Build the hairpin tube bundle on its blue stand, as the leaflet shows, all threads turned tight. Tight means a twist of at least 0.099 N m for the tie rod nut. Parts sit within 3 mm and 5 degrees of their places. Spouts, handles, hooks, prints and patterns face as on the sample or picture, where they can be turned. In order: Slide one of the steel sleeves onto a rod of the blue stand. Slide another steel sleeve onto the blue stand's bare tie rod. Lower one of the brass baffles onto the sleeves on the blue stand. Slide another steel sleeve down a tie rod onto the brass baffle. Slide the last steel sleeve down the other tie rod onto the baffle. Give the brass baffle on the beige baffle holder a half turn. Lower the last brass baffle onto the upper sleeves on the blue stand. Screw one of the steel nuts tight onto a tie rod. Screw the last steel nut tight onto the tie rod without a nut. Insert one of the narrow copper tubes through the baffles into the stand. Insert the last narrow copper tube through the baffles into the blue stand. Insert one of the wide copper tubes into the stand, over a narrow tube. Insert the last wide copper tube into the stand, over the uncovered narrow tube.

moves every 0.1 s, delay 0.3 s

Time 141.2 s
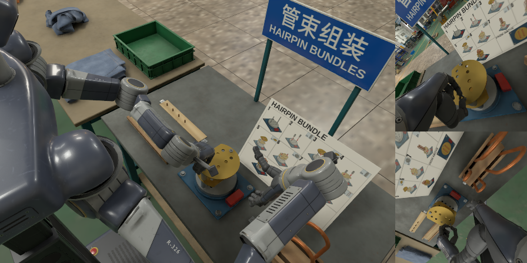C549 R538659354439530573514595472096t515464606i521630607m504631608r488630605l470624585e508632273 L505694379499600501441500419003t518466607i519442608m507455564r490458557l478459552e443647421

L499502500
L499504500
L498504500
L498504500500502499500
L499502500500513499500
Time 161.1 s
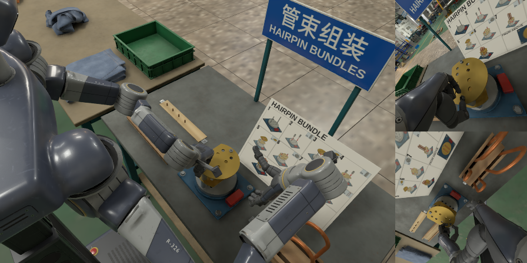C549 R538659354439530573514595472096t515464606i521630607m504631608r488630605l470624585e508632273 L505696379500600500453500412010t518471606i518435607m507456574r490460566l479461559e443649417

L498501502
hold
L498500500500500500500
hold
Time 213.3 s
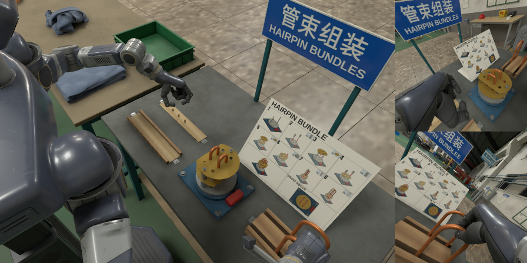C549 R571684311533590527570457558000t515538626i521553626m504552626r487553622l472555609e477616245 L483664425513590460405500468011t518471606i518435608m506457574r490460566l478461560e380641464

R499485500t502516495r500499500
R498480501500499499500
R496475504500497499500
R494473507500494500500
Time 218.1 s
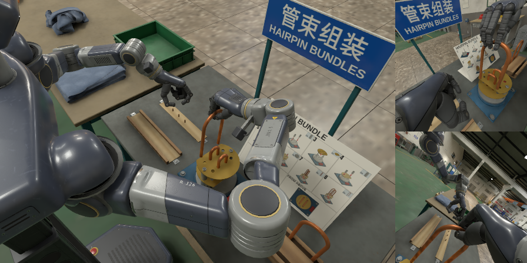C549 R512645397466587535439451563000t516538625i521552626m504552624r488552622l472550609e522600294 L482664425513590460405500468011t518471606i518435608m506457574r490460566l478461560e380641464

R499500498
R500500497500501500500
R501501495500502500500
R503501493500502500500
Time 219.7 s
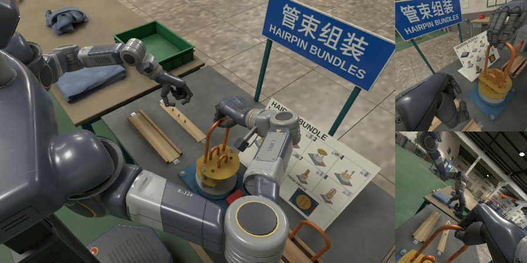C549 R516647391469588537444452567000t516538625i521552626m504552624r488552622l472550609e520601288 L482664425513590460405500468011t518471606i518435608m506457574r490460566l478461560e380641464

hold
R499500500
R499501500
R499502500
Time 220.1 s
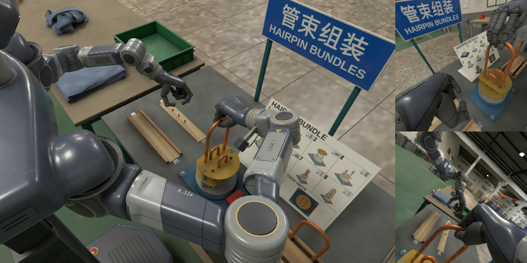C549 R516647391469588537443452567000t516538625i521552626m504552624r488552622l472550609e520601288 L483664425513590460405500468011t518471606i518435608m506457574r490460566l478461560e380641464

R498502500
R498502499
R498502499t503516495i500495498
hold
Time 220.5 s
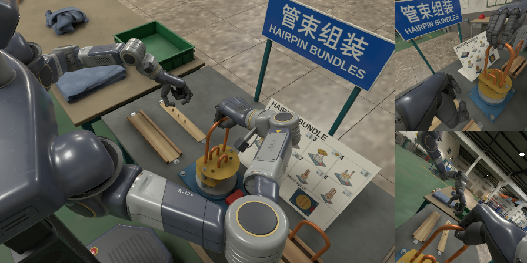C549 R516648391469588537444452567000t516538625i521552626m504552624r488552622l472550609e520601288 L482664425513590460405500468011t518471606i518435608m506457574r490460566l478461560e380641464

R499500500
hold
hold
hold
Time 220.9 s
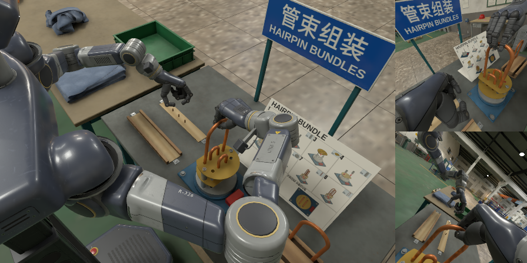C549 R516649391469588537444452567000t516538625i522552626m504552624r488552622l472550609e520602288 L482664425513590460405500468011t518471606i518435608m506457574r490460566l478461560e380641464

hold
R497504501499500499500
R495509503498500499500
R494512504497500498500
R495513504497500497500
R496515503498500498500
R496519502499500499500
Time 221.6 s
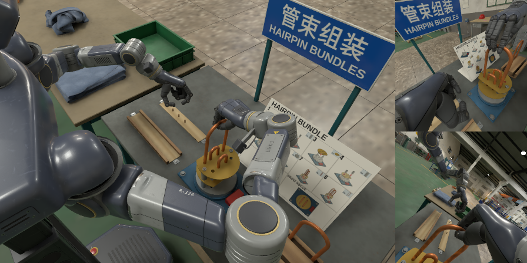C549 R515651392469588536443453568000t516538625i522552626m504552624r488552622l472550609e520602289 L482664425513590460405500468011t518471606i518435608m506457574r490460566l478461560e380641464

R497521501
R498521499
R499522499
R499521499
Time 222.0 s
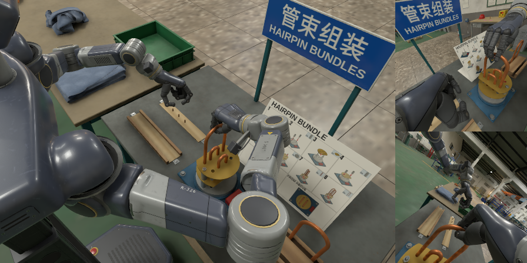C549 R514659394472590533442457569000t516538625i522552626m504552624r488552622l472550609e521604291 L482664425513590460405500468011t518471606i518435608m506457574r490460566l478461560e380641464

R499519500
R498516500
R498514499
R499513499
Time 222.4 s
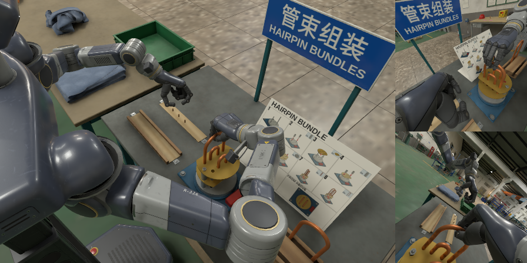C549 R513669394472590533442457569000t516538625i522552626m504552624r488552622l472550609e522610292 L483664425513590460405500468011t518471606i518435608m506457574r490460566l478461560e380641464

R499512499
R499509499
R499504500
R499502500499500499500r500498499
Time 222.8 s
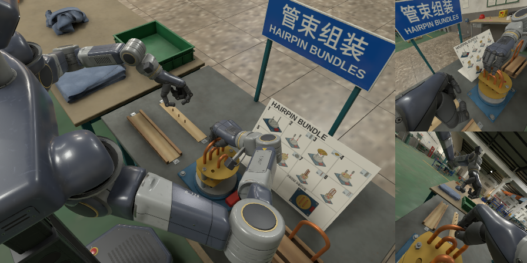C549 R513676394472590533442457569000t516538625i522552626m504552624r488552622l472550609e522614293 L482664425513590460405500468011t518471606i518435608m506457574r490460566l478461560e380641464

hold
hold
Rt502508498i499497499r500499500
R499500499t500499500i500501500r501500500
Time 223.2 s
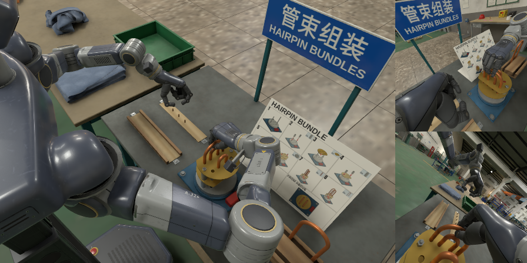C549 R513678394472590532442457569000t516539625i522553626m504552624r488552622l472550609e522616294 L482664425514590460405500468011t518471606i518435608m506457574r490460566l478461560e380641464

Rt500498500i500502500m500502500r500502500l500502500
R500499500t500497500i500503500m500503500r500503500l500503500
Rt500496500i500505500m500505500r500504500l500505500
R500497499t500492500i500511500m500508500r500508500l500512500
R500488499t499482499i500520498m500512500r500516500l499517500
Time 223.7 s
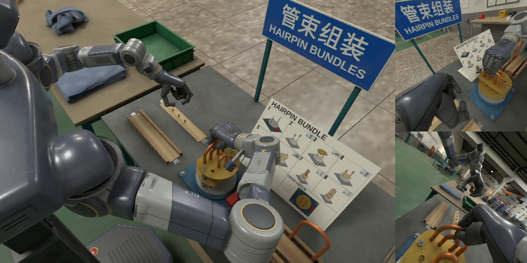C549 R513678394472591532442458569000t516538625i521553626m504553624r488553622l472551609e522615294 L482664425513590460405500468011t518471606i518435608m506457574r490460566l478461560e380641464

R500478498500501500500t499477499i500518499m500513501r500512499l500515500
R504473493500504500500t499483498i500511499m500511501r500509499l500510500
R511474486500508500500t500496500i500502500r500505500l501506500
R518483478501513500500t500504501
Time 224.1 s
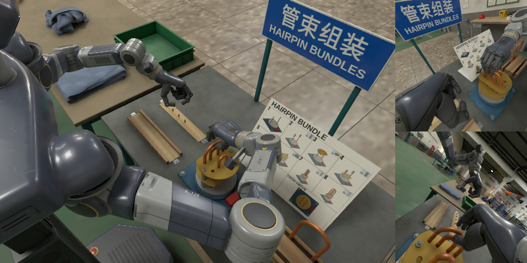C549 R514675394473591532442458570025t515525624i521567626m504564624r488566622l472567609e522614294 L483664425513590460405500468011t518471606i518435608m506457574r490460566l478461560e380641464

R522493472501516500500t500506501
R525499470500517500500t500504500
R526500471500518500500t500502500
R525499472500518500500
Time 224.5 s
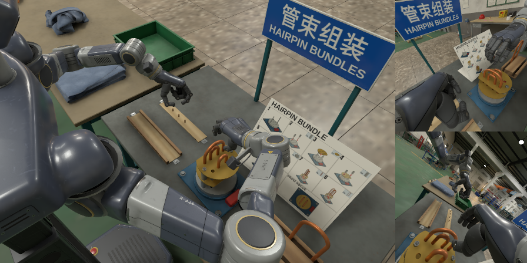C549 R520666387478590536453457577039t515518624i521573626m504572625r488573622l473575609e519607284 L482664425514590460405500468011t518471606i518435608m506457574r490460566l478461560e380641464

R525498472500517500500t500501500
R525499472500517500500
R525499472500517500500
R524499472500517500500
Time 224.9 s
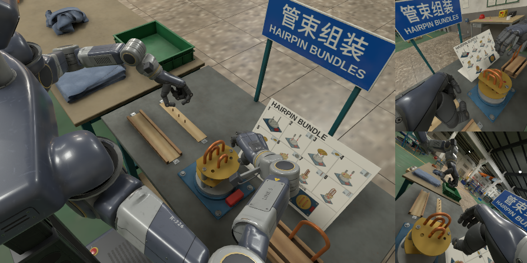C549 R532666374488590541476457587036t515521624i521573626m504572625r488573622l473575609e511606271 L483664425513590460405500468011t518471606i518435608m506457574r490460566l478461560e380641464

R524499472500518500500
R524499473500518500500
R525499473500517499500
R525499472499517499500
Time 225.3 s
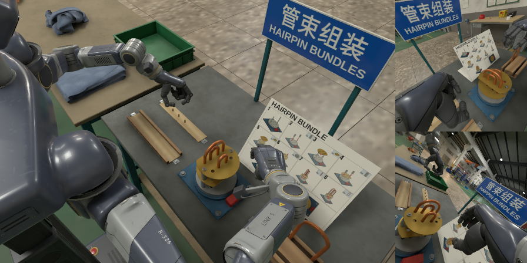C549 R545665362499590543500457590036t515521624i521573626m504572625r488573622l473575609e503605261 L483664425513590460405500468011t518471606i518435608m506457574r490460566l478461560e380641464

R525499472499517500500
R524500473500517500500
R524502473500518500500
R525504473500518500500
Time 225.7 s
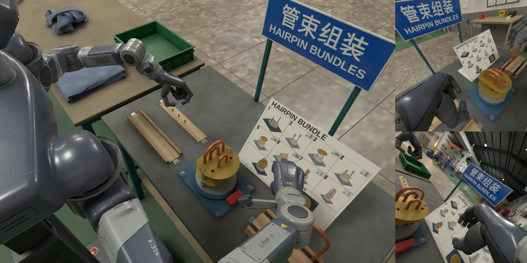C549 R557665350511591541524457587036t515521624i521573626m504572625r488573622l473575609e496604256 L483664425513590460405500468011t518471606i518435608m506457574r490460566l478461560e380641464

R525506473500517499500
R525508473500517499500
R524508474500518500500
R523508475500517500500
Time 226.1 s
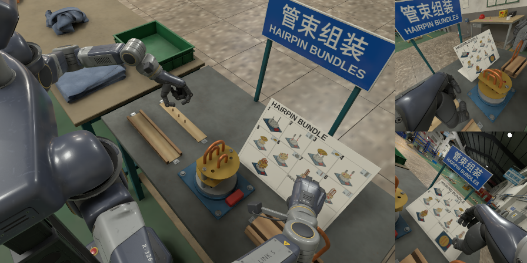C549 R569667338521590537546457578036t515521624i521573626m504572625r488573622l473575609e492603253 L483664425513590460405500468011t518471606i518435608m506457574r490460566l478461560e380641464

R520509477500515499500
R515507483500511499500
R509504489500507500500
R503501495
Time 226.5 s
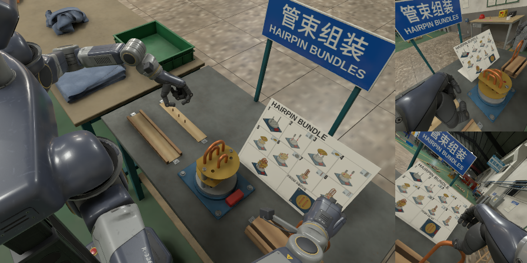C549 R580671326530590531564457563036t515521624i521573626m504572625r488573622l473575609e491604252 L483664425513590460405500468011t518471606i518435608m506457574r490460566l478461560e380641464

R500499499
hold
hold
hold
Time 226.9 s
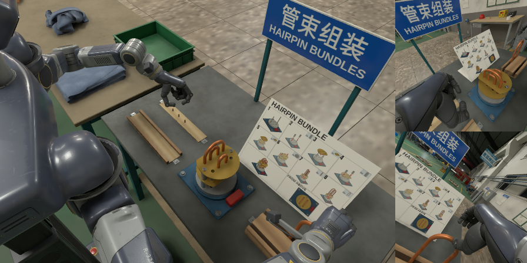C549 R585673322533590528570457557036t515521624i521573626m504572625r488573622l473575609e492606252 L483664425513590460405500468011t518471606i518435608m506457574r490460566l478461560e380641464

hold
R498499501
hold
R498499501
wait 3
R498506500t500505500i500494500m500495500r500494500l500495500
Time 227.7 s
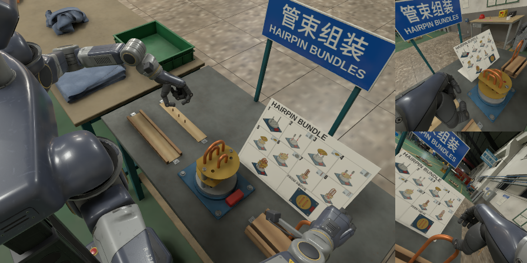C549 R584673322533590528570457557036t515521624i521573626m504572625r488573622l473575609e492606252 L483664425513590460405500468011t518471606i518435608m506457574r490460566l478461560e380641464

R498513500
R499518500499500499500t500504500i500494500m500495500r500494500l500495500
R499518500t500504500i500494500m500495500r500494500l500495500
R498516500i500494500m500495500r500494500l500495500
R498512500t500504500i500494500m500495500r500494500l500495500
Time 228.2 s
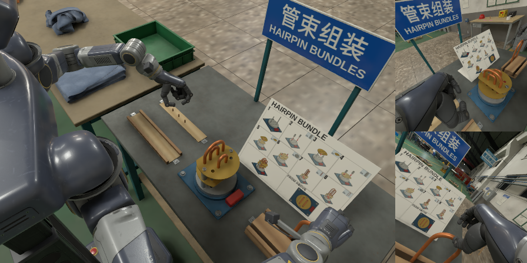C549 R584676322533590528570457557028t515525624i521568626m504569625r488568622l473571609e492609252 L483664425513590460405500468011t518471606i518435608m506457574r490460566l478461560e380641464

R498506500t500504500i500494500m500495500r500494500l500495500
Rt500504500i500494500m500495500r500494500l500495500
Rt500504500i500493500m500495500r500494500l500495500
Rt500504500i500493499m500495500r500494499l500495500
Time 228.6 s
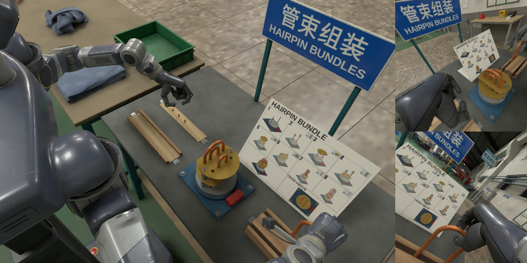C549 R584683322533590527569457558018t515529624i521561626m504563625r488561622l473565609e492616253 L483664425513591460405500468011t518471606i518435608m506457574r490460566l478461560e380641464

Rt500505500i500495499m500495500l500495500
Rt499505500m500495500l500495500
Rt499505500m500496500r500499500l500496500
Rt500502500m500500499r500495500l500494500
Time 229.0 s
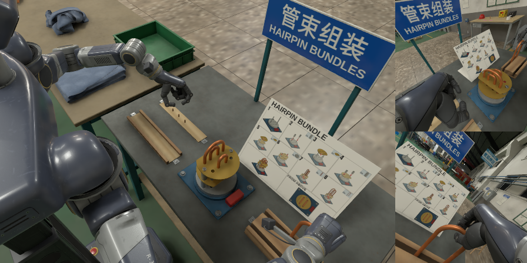C549 R584684322534590527569457558006t516534624i521553626m504556625r488553622l473559609e492616253 L483664425513590460405500468011t518471606i518435608m506457574r490460566l478461560e380641464

Rt501505498i499497499m500500499r500499500
Rt501510496i499494498m500499499r500498499
Rt501511496r501497499
Ri500494498m500498500r501497499
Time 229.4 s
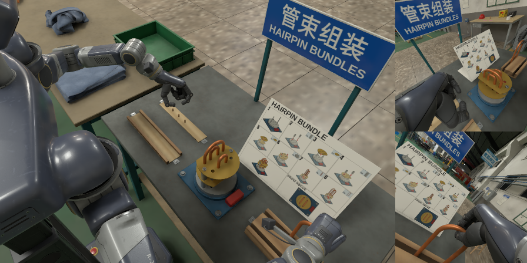C549 R584684322533590527569457558000t515537625i521551625m504552625r487551622l473552610e492616253 L483664425513590460405500468011t518471606i518435608m506457574r490460566l478461560e380641464

R499495500m500498500
R499491500i499493498
R498486501
R497481501
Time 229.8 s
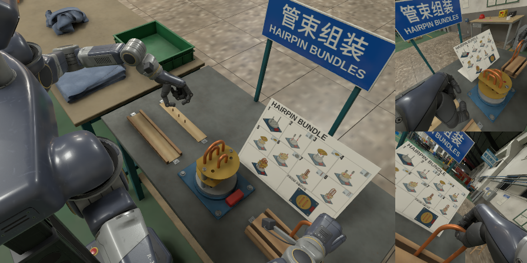C549 R584684322534590527569457558000t515539624i521550625m504550624r488551622l473549609e492616253 L483664425513590460405500468011t518471606i518435608m506457574r490460566l478461560e380641464

R495476502500497500500
R493473504500495500500
R490474508500492500500
R487476510501488500500
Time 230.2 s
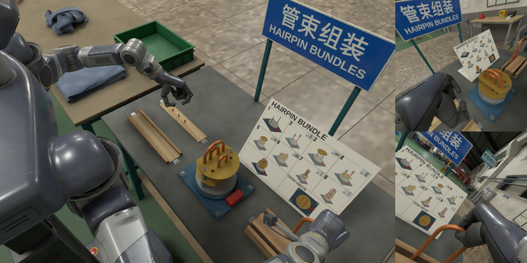C549 R584677322533590527569457558000t515538624i521550626m504549624r488550622l473549609e492611252 L483664425513590460405500468011t518471606i518435608m506457574r490460566l478461560e380641464

R485480512501485500500
R484483514501484500500
R482486515501483500500
R482487516501482500500
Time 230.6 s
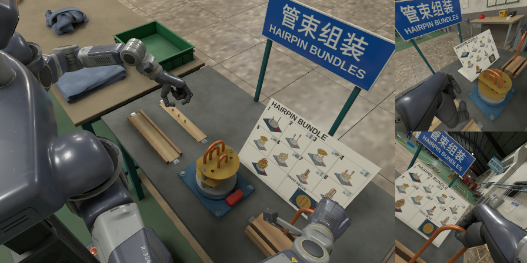C549 R580667326529590533560456567000t515538624i520550626m504549624r488550622l473549609e491603252 L483664425513590460405500468011t518471606i518435608m506457574r490460566l478461560e380641464

R482488516501482500500
R482488516501482500500
R481488516500482500500
R481488516500482500500
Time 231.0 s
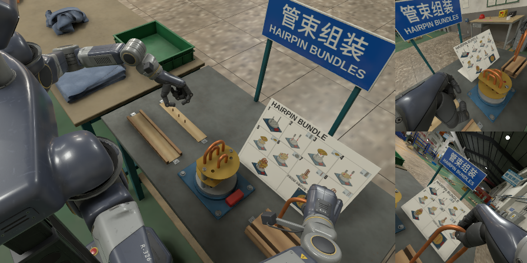C549 R572661333519590540540456580000t515538624i520550626m504549624r488550622l473549609e492602253 L483664425513590460405500468011t518471606i518435608m506457574r490460566l478461560e380641464

R482487516501482500500
R482488516501482500500
R482488517501482500500
R482488517501482500500
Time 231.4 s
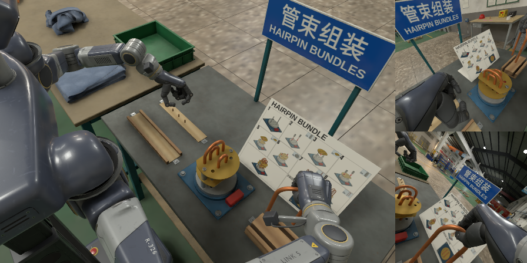C549 R564656340507589544516455588000t515538624i520550626m504549624r488550622l473549609e495601255 L483664425513590460405500468011t518471606i518435608m506457574r490460566l478461560e380641464

R482488517501482500500
R482488516501482500500
R482488517501482500500
R481488518500482500500
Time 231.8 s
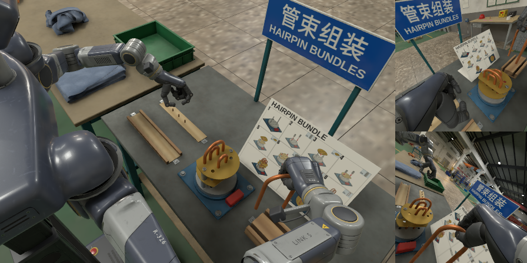C549 R556652347495589546492454588000t515538624i520550626m504549624r488550622l473549609e501601260 L483664425513591460405500468011t518471606i518435608m506457574r490460566l478461560e380641464

R480489519500482500500
R478489521501483500500
R476490524501483500500
R474492527501484500500
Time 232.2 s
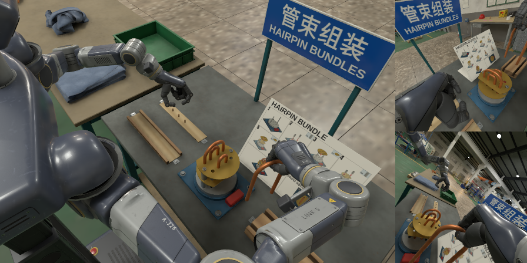C549 R548647355482588543468453582000t515538624i520550626m504549624r488550622l473549609e508600267 L483664425513591460405500468011t518471606i518435608m506457574r490460566l478461560e380641464

R472494531500486500500
R471496533500488500500
R471499533501491500500
R472501531501494500500
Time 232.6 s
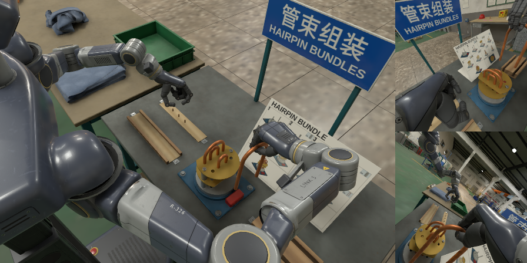C549 R538643366472588539448452571000t515538624i520550626m504549624r488550622l473549609e514599276 L483664425513591460405500468011t518471606i518435608m506457574r490460566l478461560e380641464

R476502527500497500500
R480503523500498500500
R484502518
R488501513
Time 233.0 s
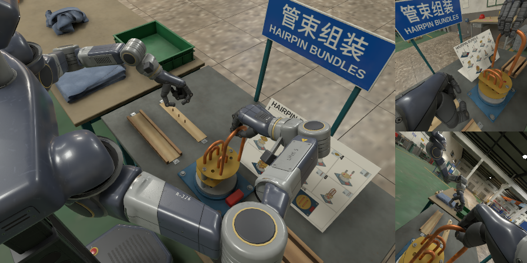C549 R525644380467588535440452564000t515538624i520550626m504549624r488550622l473549609e518600284 L483664425513590460405500468011t518471606i518435608m506457574r490460566l478461560e380641464

R492500508500500500500
R495500504
hold
hold
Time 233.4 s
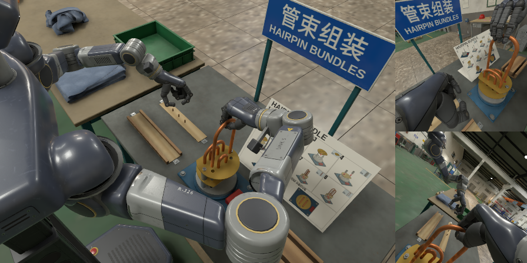C549 R519645388467588534439452563000t515538624i520550626m504549624r488550622l473549609e520600289 L482664425513590460405500468011t518471606i518435608m506457574r490460566l478461560e380641464

Rt501509498i500492497r500498499
hold
hold
hold
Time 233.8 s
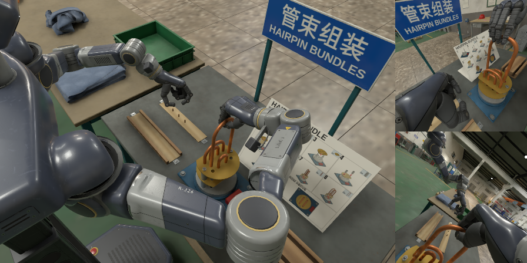C549 R519645388466588534439452563000t515538624i521550626m504549624r488550622l473549609e520600290 L482664425513590460405500468011t518471606i518435608m506457574r490460566l478461560e380641464

hold
hold
hold
R499500498
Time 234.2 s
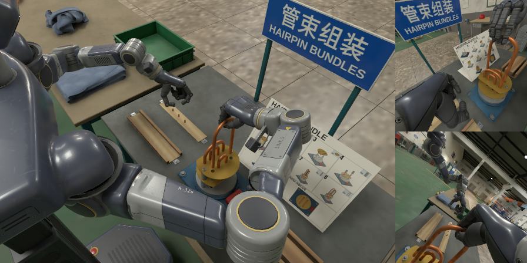C549 R519645388466588534439452563000t515538625i521549625m504549624r488550622l473549609e520600289 L483664425513590460405500468011t518471606i518435608m506457574r490460566l478461560e380641464

R499500497500501500500
R499500497500502500500
R499500497500502500500
R499501496500502500500
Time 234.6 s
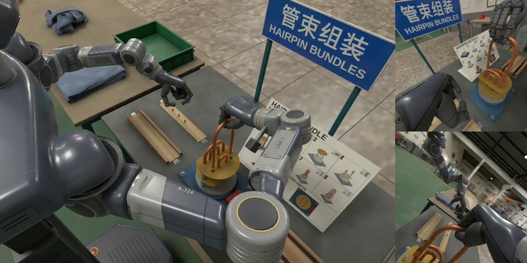C549 R519645388467588534439452563000t515538625i521549625m504549624r488550622l473549609e520600289 L482664425513590460405500468011t518471606i518435608m506457574r490460566l478461560e380641464

R499501495500503500500
R500501495500503499500t502510497i499494498
R500501496500502499500
R499500498500502500500
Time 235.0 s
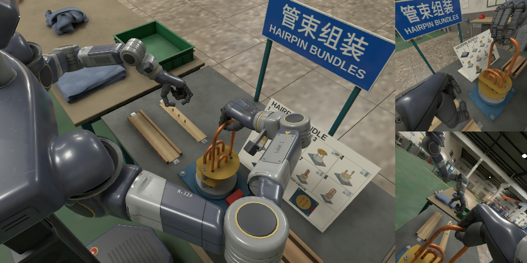C549 R519646387468588536442452565000t515538625i521549625m504549624r488550622l473549609e519600287 L482664425513590460405500468011t518471606i518435608m506457574r490460566l478461560e380641464

R499500499
R499499499
hold
hold
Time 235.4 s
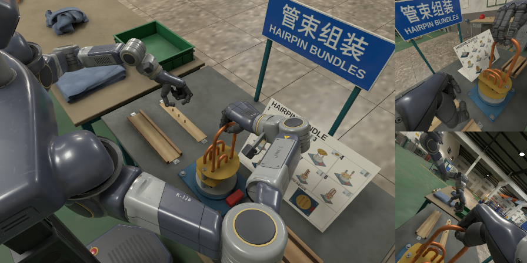C549 R520647385469588537444452567000t515538625i521550626m504549624r488550621l473549609e518600285 L482664425513590460405500468011t518471606i518435608m506457574r490460566l478461560e380641464

hold
hold
hold
R498500499
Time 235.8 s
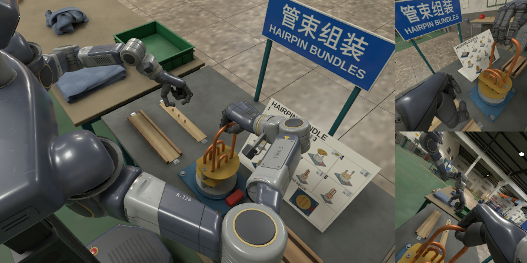C549 R520647385469588537444452567000t515538625i521550626m504549624r488550621l473549609e518600284 L483664425513590460405500468011t518471606i518435608m506457574r490460566l478461560e380641464

R498501499500499500500
R499501499
R499502500500499500500
R499503500
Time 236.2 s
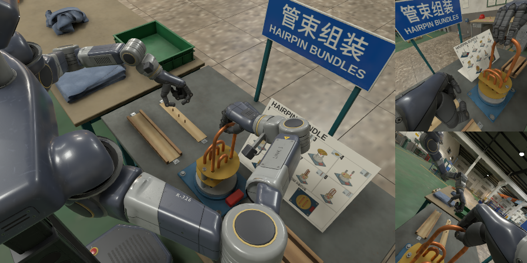C549 R520647385469588537444452567000t515538625i521550626m504549624r488550621l473549609e518600284 L483664425513590460405500468011t518471606i518435608m506457574r490460566l478461560e380641464

R499502500
R499501499
R498501499
hold
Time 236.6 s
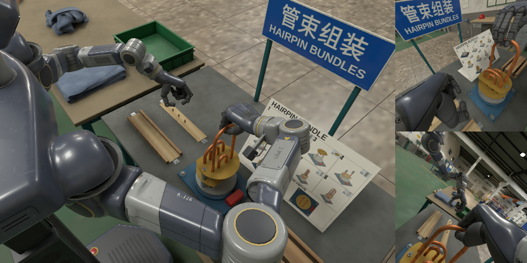C549 R520648385468588536443452566000t515538625i521550626m504549624r488550621l473549609e519601285 L483664425513590460405500468011t518471606i518435608m506457574r490460566l478461560e380641464

hold
hold
hold
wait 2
R499505500
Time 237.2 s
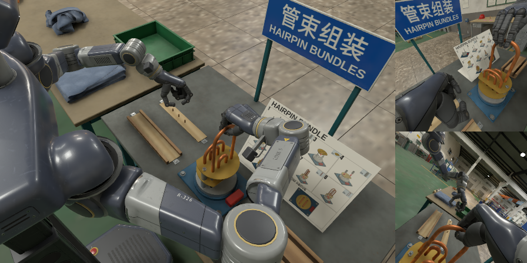C549 R520649385468588536443452566000t515538625i521550626m504549624r488550621l473549609e519602285 L483664425513590460405500468011t518471606i518435608m506457574r490460566l478461560e380641464

R500511500500499500500
R500513500
R500514500
R500517500499500500500
R499520500
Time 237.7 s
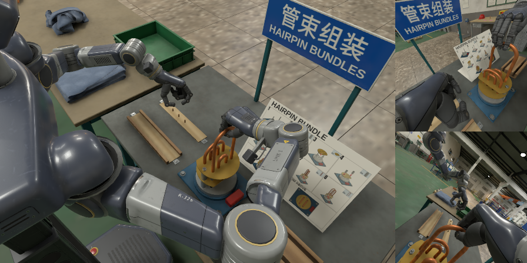C549 R520652385468588536442452566000t515538625i521550626m504549624r488550621l473549609e519603286 L482664425513590460405500468011t518471606i518435608m506457574r490460566l478461560e380641464

R498521500i499492497
R499521500
R499521500
R499521499
